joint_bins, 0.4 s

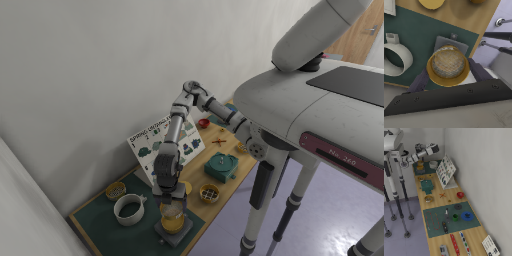R joints -10 109 -96 129 -78 74 0, 346 361 143, 0 0 -100, -71 -71 0, 90. Torso joints 643. Base. Camera -68 524 814, 68 -45 -57, -57 -82 -4

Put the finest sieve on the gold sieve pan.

125 127 125 127 126 127 129 187 128 128 128 128
